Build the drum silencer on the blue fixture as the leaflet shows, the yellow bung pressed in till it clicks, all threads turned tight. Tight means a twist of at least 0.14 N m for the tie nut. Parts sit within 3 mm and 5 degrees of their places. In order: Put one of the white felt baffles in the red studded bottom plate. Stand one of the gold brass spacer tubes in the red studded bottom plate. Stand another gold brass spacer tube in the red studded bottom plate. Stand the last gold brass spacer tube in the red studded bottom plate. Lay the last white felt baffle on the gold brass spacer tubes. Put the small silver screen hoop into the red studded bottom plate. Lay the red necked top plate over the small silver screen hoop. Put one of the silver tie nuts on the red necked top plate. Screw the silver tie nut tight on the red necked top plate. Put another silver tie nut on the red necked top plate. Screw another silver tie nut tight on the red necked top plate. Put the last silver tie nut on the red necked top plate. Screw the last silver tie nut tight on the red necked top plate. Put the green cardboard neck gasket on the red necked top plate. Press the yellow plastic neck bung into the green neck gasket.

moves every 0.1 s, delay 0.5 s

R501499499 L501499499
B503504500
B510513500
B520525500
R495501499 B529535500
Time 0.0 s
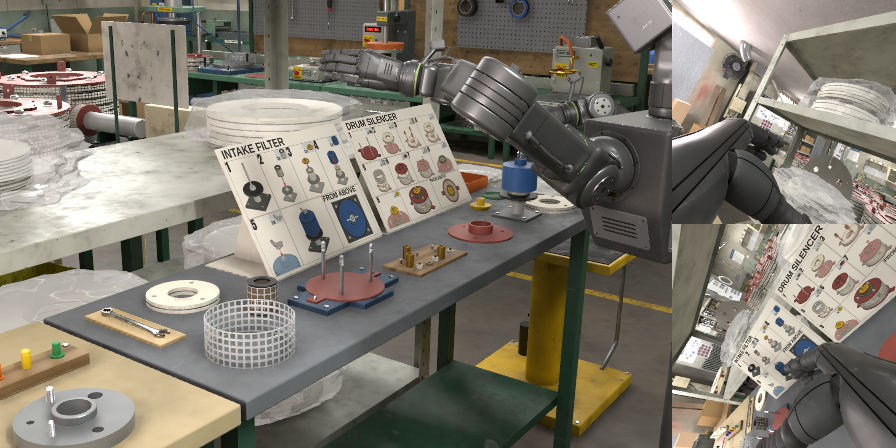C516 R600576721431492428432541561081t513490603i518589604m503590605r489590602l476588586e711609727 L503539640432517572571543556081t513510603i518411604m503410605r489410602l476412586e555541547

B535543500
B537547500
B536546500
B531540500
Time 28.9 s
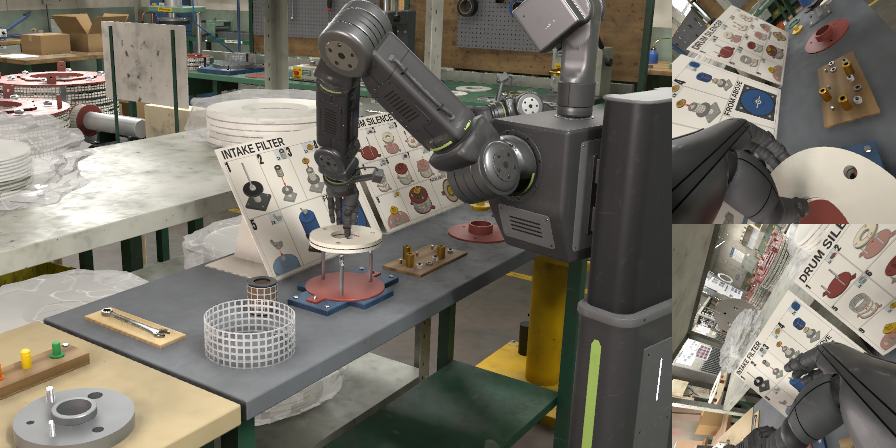C516 R560576721431492428432541560081t513490603i518589604m503590605r489590602l476588586e670609727 L506623663500600498487498401036t512485604i518437605m503437605r490440602l476440592e507524591

L500506499
L500507499
L500507499
L500506499
L501504499
hold
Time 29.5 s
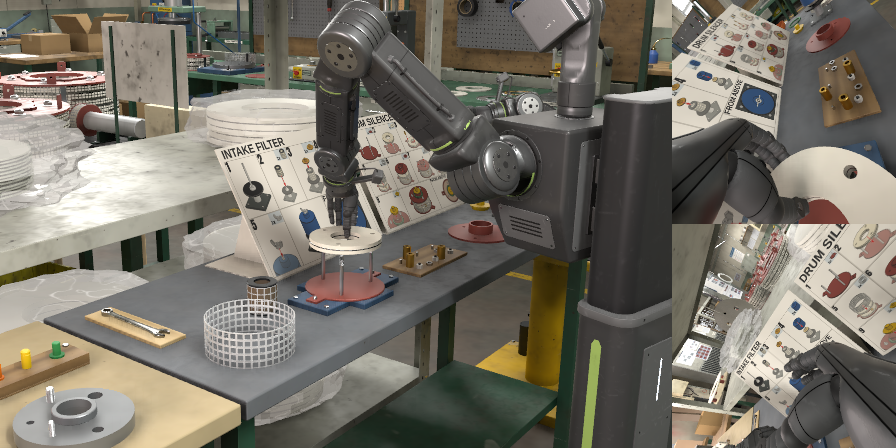C516 R560576721431492428432541560081t513490603i518589604m503590605r489590602l476588586e670609727 L506623662500600499488499401036t513485604i518437605m503437605r490440602l476440592e507524591

hold
L500503499
hold
hold
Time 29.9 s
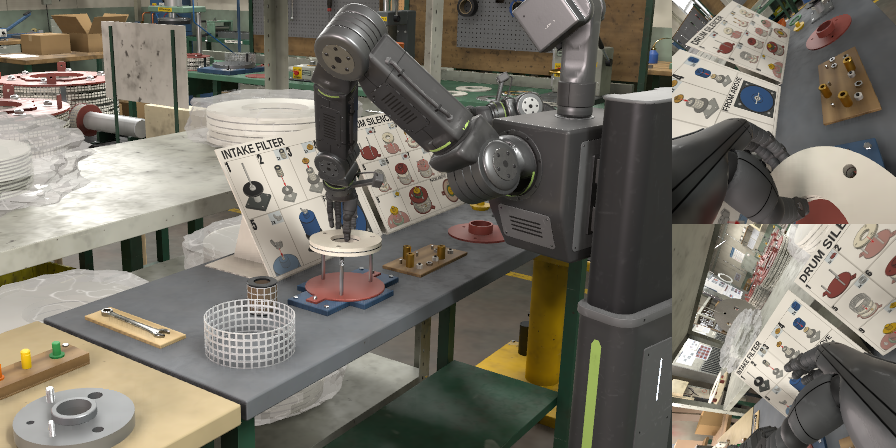C516 R560576721431492428432541561081t513490603i518589604m503590605r489590602l476588586e670609727 L506625662500600499489499401036t513485604i518437605m503437605r490440602l476440592e506525592

L500500499
L500496499
L500493499
L501491499
L501491499
hold
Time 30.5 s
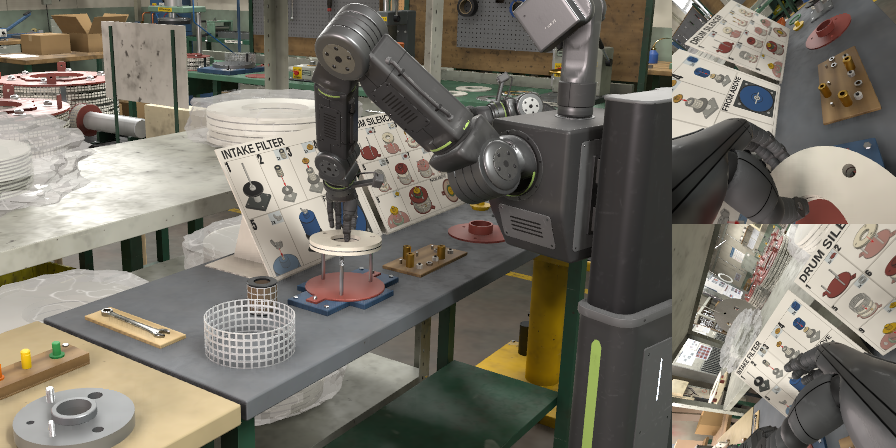C516 R560576721431492428432541560081t513490603i518589604m503590605r489590602l476588586e670609727 L506625663500600498489498401036t513485604i518437605m503437605r490440602l476440592e506525592

Lt503472491m499507498r501506498
hold
hold
L498501499500496500500
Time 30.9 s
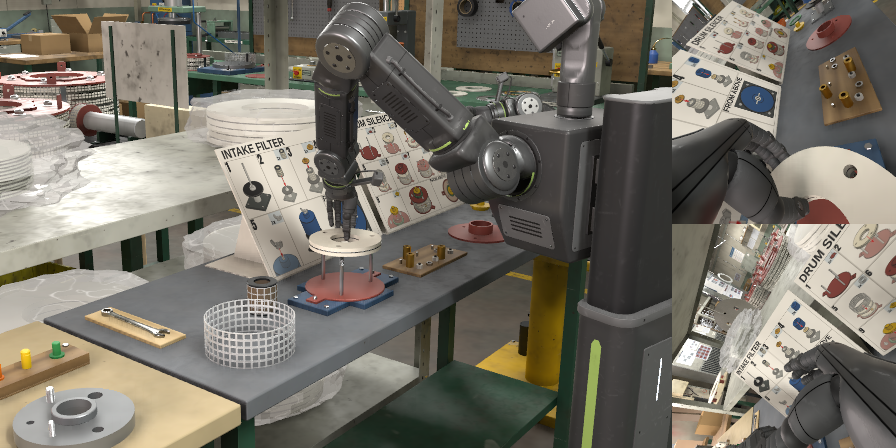C516 R560576721431492428432541560081t513490603i518589604m503590605r489590602l476588586e670609727 L506624663500600498489498401036t513485604i518437605m503437605r490440602l476440592e506524592

L496502499501492500500t500472492m501506499r500504499
L495504499501492500500
L496506499500493500500
L498507499
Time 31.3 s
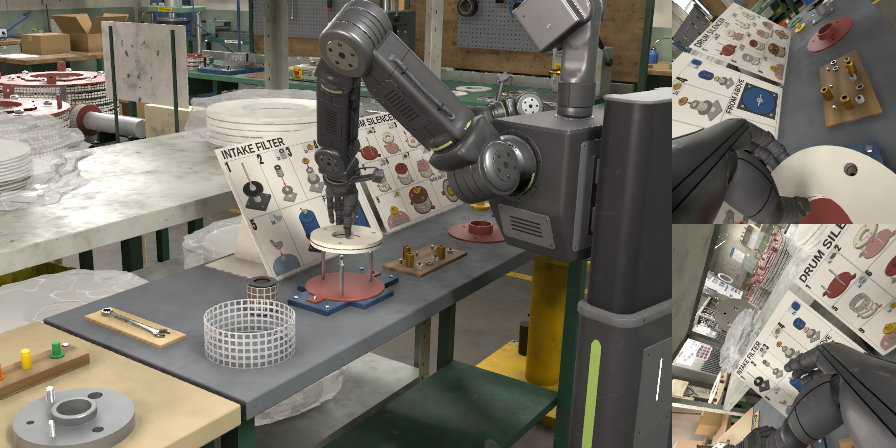C516 R560576721431492428432541561081t513490603i518589604m503590605r489590602l476588586e670609727 L506623662500600498489499401036t514485604i518437605m503437605r490441601l476440592e507523591

L500508499
L501506500
hold
Lt499472491
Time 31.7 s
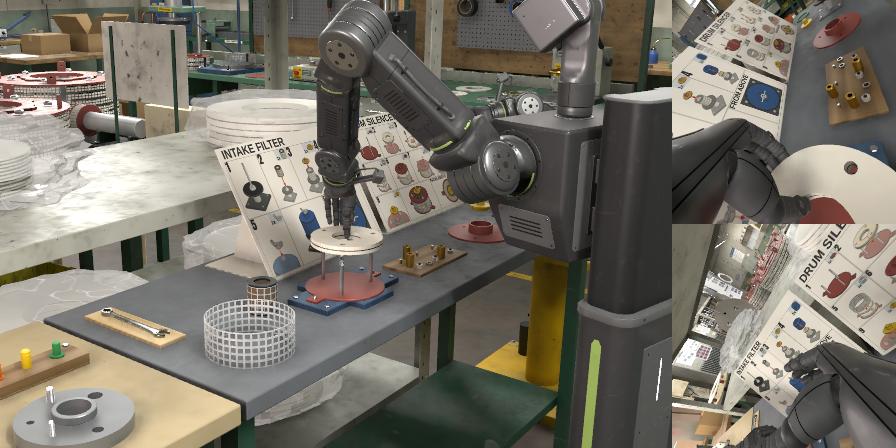C516 R560576721431492428432541560081t513490603i518589604m503590605r489590602l476588586e670609727 L505623663500600499494499400036t514485604i518437605m503437605r490441601l476440592e507524591

L500500499
hold
hold
hold
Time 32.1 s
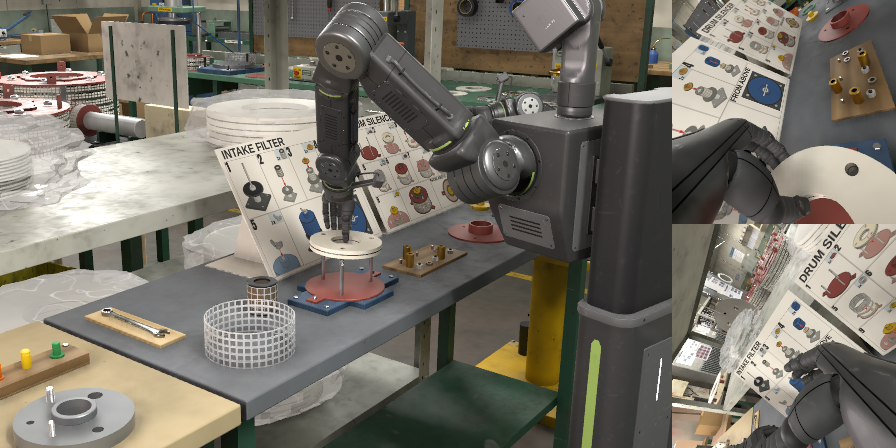C516 R560576721431492428432541560081t513490603i518589604m503590605r489590602l476588586e670609727 L504626663501600499498499400036t514485604i518437605m503437605r490441601l476440592e506525592

L501508499
L501516499
L501524499
L500528499
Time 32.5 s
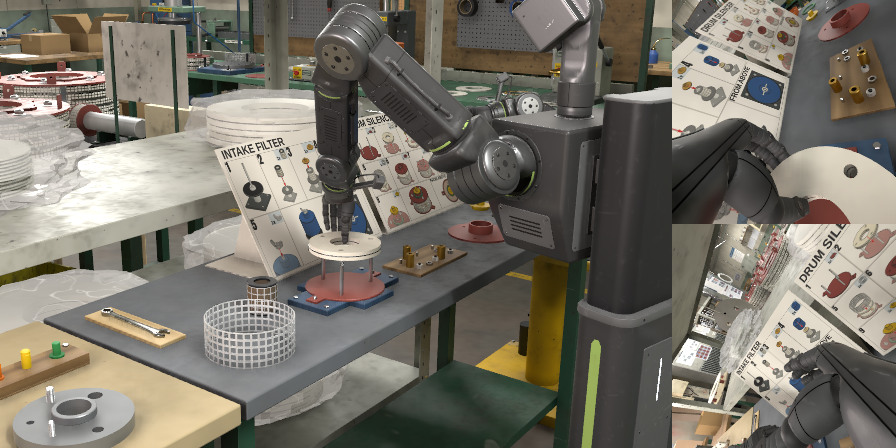C516 R560576721431492428432541560081t513490603i518589604m503590605r489590602l476588586e670609727 L504626663501600499498499400036t513485604i518437605m503437605r490440601l476440592e505525593

L500529499
L500529499
L500527499
L501525499e486523507
L501520499e489519506
